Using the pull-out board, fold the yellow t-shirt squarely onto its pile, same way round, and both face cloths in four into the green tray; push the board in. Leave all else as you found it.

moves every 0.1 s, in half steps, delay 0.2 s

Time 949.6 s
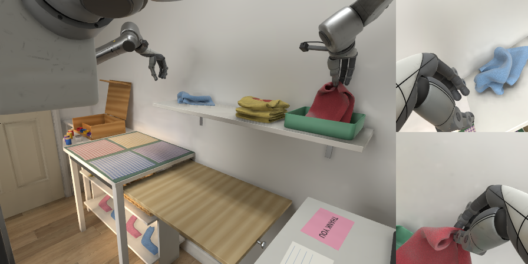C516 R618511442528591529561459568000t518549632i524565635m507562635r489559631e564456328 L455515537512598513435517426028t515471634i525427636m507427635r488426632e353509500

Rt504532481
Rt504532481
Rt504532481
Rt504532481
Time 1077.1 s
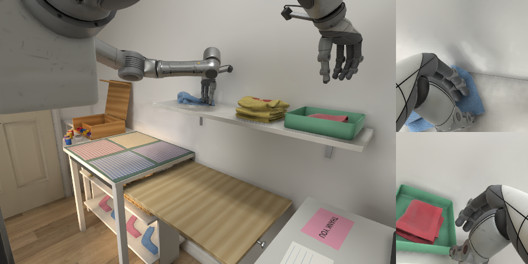C516 R591505404513598513589483542033t515526634i525575635m507576635r488576631e553434303 L518544534500600501511501401028t515471634i525427636m506427636r488427632e432503493

Lm500499500
L496504499i500500499r500499500
L497508497t500499500i500502499m500501500
L497508497t501496500i500505500m500504500r500503501
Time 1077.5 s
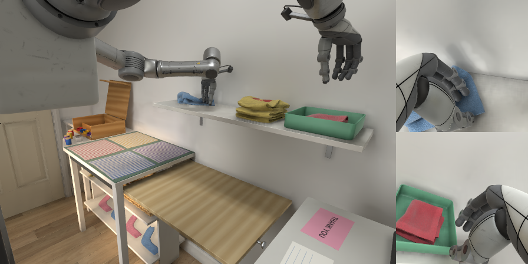C516 R591505405512598513589483542033t515526634i525575635m507576635r488576631e553434303 L518544535500600501511501401027t515471634i525427636m506428635r489427631e432503493

L497508497t501495500i500503500
Li500504500m500504500r500504500
Lt501496500i500505500m500504500r499505500
Lt501496500i500504500m500504500r499505500
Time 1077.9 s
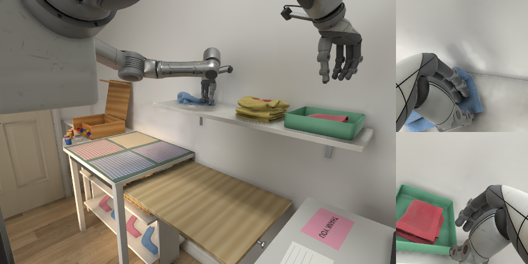C516 R591505405512598513589483542033t515526634i525575635m507576635r488576631e553434304 L518545535501600501511501401020t516467634i525430635m506431635r489430631e432504493

Lt501496500i500505500m500504500r500505500
Lt501496500i500505500m500504500r500505500
Lt501496500i500505500m500504500r500505500
Lt501496500i500506500m500505500r500505500
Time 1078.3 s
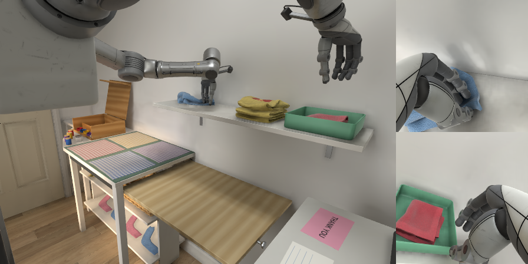C516 R591505405512598513589483542033t515526634i525575635m507576635r488576631e553434304 L518545535501600501511501401012t516463634i525434636m506435635r489437631e432504493

Lt501496500i500506500m500504500r500505500
Lt501496500i499501499m500505500r500505500
Lt501495500i499499499m500505500r500505500
Lt501494500m500506500r500505500
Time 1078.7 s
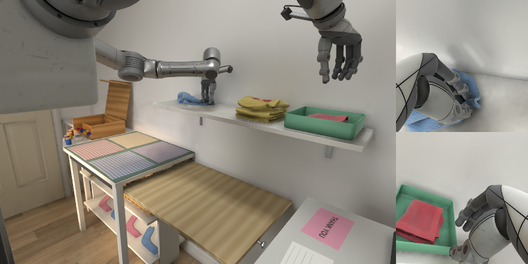C516 R591505405512598513589483542033t515526634i525575635m507576635r488576631e553434304 L518545535501600501511501401004t517460635i526439636m507439635r488443632e432504493

Lt501489496i499506498m500503498r500501500
Lt503473489i498516495m499509496
Lt505461479i496524490m499513493r500500499
Lt506459477m499514493
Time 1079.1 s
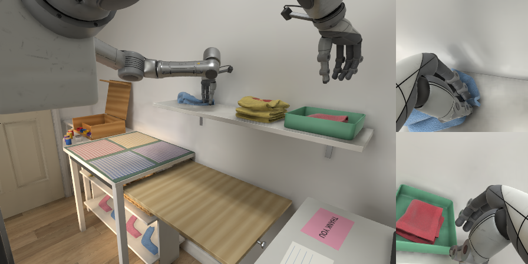C516 R591505405512598513589483542033t515526634i525575635m507576635r488576631e553434304 L518545534501600501510501401002t517458635i525439635m507440636r488447632e432504493

Lt506459477i495521490
Lt506459477
Lt506459478
Lt506459478
Lt506459478
Lt506459478
R486502496498498501500 L496500499t506459478
R471506491496494501500 L494488498t506459478
R462508486495492503500e494496490 L491474496500502500500t506460478
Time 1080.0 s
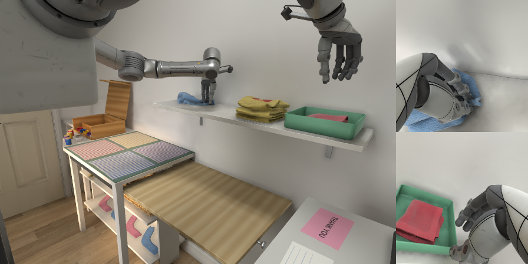C516 R591505405512598513589483542033t515526634i525575635m507576635r488576631e553434304 L518545534500600501511501401000t517457635i526442635m507440636r488447631e432504493

R459508483495492503500e494496490 L487462495501504498500t506460478
R457508481497492503500e495498488 L484452492503506497500t505460478
R457510481497492503500 L480444489505510497500t505460478
R459510483495492505500 L474438487505512495500t505460478
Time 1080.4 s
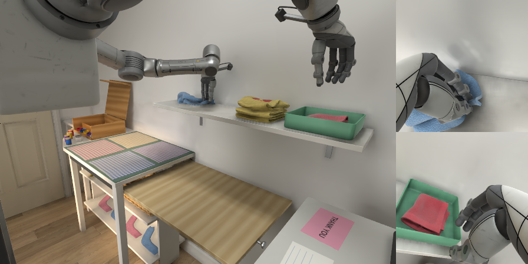C516 R585507402510599511587486547033t515526634i525575635m507576635r488576631e552433301 L517541534501600501509501400000t517457635i526442635m507440636r488447631e431503494

R461510484495492505500 L472434487505514495500t505460478e467480524
R460510486495490503500 L472432487508516494500t505460478e462478525
R460510486495490503500 L471432484508518494500t505460478
R459510483495492505500 L470432482507522496500t505460478
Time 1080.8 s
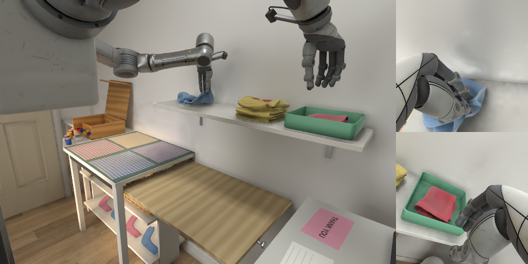C516 R577509399507599508585490552033t515526634i525575635m507576635r488576631e550434297 L513528531504600505501505400000t517457635i526442635m507440636r488447631e424500499

R459510483495492505500 L471432478509524496500t505460478
R472508489 L478452482507518498500t505460478
L488478491t505460478
R496500499 L496496501500502500500t505460478
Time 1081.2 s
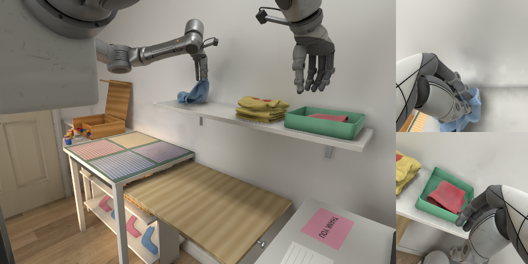C516 R569512395504600505582494558033t515526634i525575635m507576635r488576631e549434295 L508514528509599511486512402000t517457635i526442635m507440636r488447631e415496504

Lt505460478
Lt505460478
Lt505460478
R494496500 L495498497t505460478
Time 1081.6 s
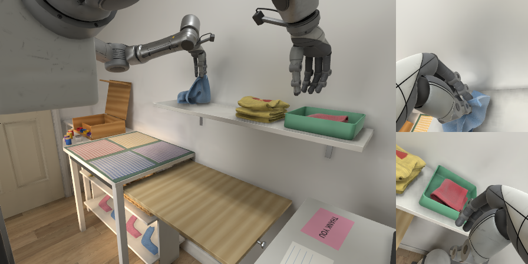C516 R568513395503600505581494558033t515526634i525575635m507576635r488576631e549434294 L507512527510599512483514402000t517457635i526442635m507440636r488447631e414495505

R494496500 L493498496t505460478
L495498497t505460478
Lt505460478
Lt505460478
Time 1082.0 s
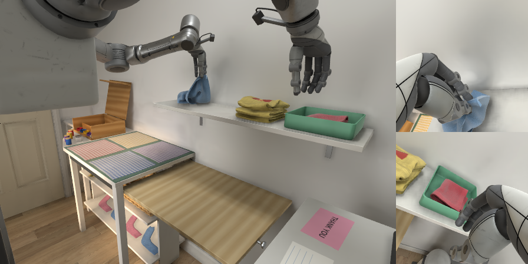C516 R567512395503600505581494558033t515526634i525575635m507576635r488576631e549434294 L507512527510599512483513402000t517457635i526442635m507440636r488447631e413496505

Lt505460478
R492500498500498500500 L493490496500504500500t505460478
R479506494499496502500 L483466485505514497500t505460478
R467512493499496504500 L473444476511524497500t505460478e463476517
R464516497498496506500 L468432473514530495500t505460478
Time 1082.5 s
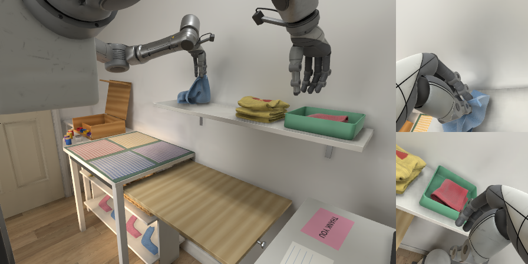C516 R567512395503600505581494559033t515526634i525575635m507576635r488576631e549434294 L507511526510599512482513403000t517457635i526442635m507440636r488447631e413495505

R467520502498496508500 L468432471511530497500t505460478
R469524507499498510500 L470438472511530497500t505460478
R471528509501498511500 L473444470513530497500t505460478
R473528509502498509500 L473454468513532499500t505460478
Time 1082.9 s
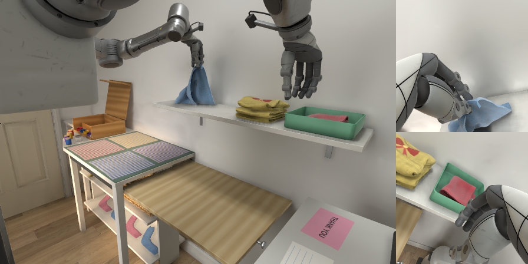C516 R561516394499600504579498561033t515526634i525575635m507576635r488576631e549435295 L502499521516597518465522409000t517457634i526442635m507440636r488447631e405491508

R473526509502500509500 L474462464514532502500t505460478
R471526507502500509500 L472466464514532502500t505460478
R471526507502500509500 L473470462514530502500t505460478e459482508
R471528509501498511500 L473472462514532502500t505461478
